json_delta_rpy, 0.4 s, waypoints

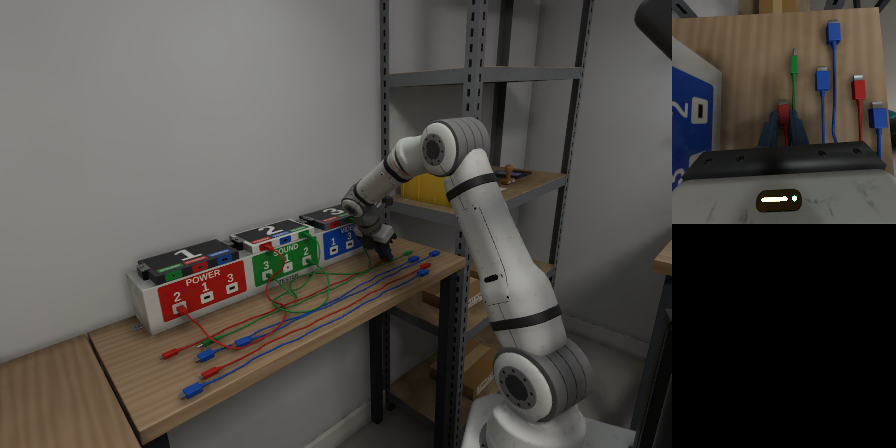R 474 -413 19, -16 -48 -86, -95 31 0, 16. Camera 94 611 481, 44 -84 -31, -89 -45 -5

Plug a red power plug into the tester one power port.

{"arm": {"position": {"x": -3.6, "y": 0.9, "z": 13.8}, "rotation": {"roll": 0.2, "pitch": 0.3, "yaw": -0.2}, "grip": 0.00}}
